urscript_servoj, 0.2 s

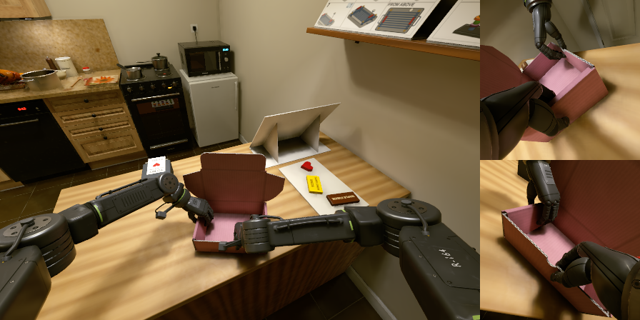R joints 66 31 -100 113 31 -70 95, 439 -21 892, -13 14 -98, 99 6 -12, 0, tips 15 35 105, 18 44 104, 5 44 103, -10 41 101, -24 43 91. L joints 66 30 -90 64 115 -57 -78, 540 105 874, 0 0 -100, 12 99 0, 13, tips 13 -29 103, 17 -55 105, 3 -55 104, -10 -56 101, -23 -53 91. Torso joints 803. Base. Head -4 39. Camera 135 -7 1484, 78 -5 -63, -7 -100 0
servoj([1.1594, 0.5395, -1.7453, 1.9645, 0.5449, -1.2166, 1.6554]) # right
rq_move(255) # right
set_thumb([0.015, 0.035, 0.105]) # right
set_index([0.018, 0.044, 0.104]) # right
set_middle([0.005, 0.044, 0.103]) # right
set_ring([-0.010, 0.041, 0.101]) # right
set_little([-0.024, 0.043, 0.091]) # right
servoj([1.1596, 0.5281, -1.5622, 1.1209, 2.0043, -0.9997, -1.3622]) # left
rq_move(213) # left
set_thumb([0.013, -0.029, 0.103]) # left
set_index([0.017, -0.055, 0.105]) # left
set_middle([0.003, -0.055, 0.104]) # left
set_ring([-0.010, -0.056, 0.101]) # left
set_little([-0.023, -0.053, 0.091]) # left
set_torso([0.803])
set_base([0.000, 0.000, 0.0000])
set_head([-0.0668, 0.6805])

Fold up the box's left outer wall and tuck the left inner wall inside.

servoj([1.1372, 0.5280, -1.7588, 1.9344, 0.5396, -1.2007, 1.6576]) # right
set_thumb([0.019, 0.074, 0.079]) # right
set_index([0.016, 0.025, 0.094]) # right
set_middle([0.004, 0.036, 0.099]) # right
set_ring([-0.010, 0.037, 0.100]) # right
servoj([1.1620, 0.5264, -1.5619, 1.1177, 2.0045, -1.0025, -1.3593]) # left
rq_move(255) # left
set_thumb([0.017, -0.060, 0.087]) # left
set_index([0.017, -0.035, 0.098]) # left
set_middle([0.004, -0.046, 0.101]) # left
set_ring([-0.010, -0.053, 0.101]) # left
set_little([-0.022, -0.052, 0.091]) # left
set_torso([0.801])
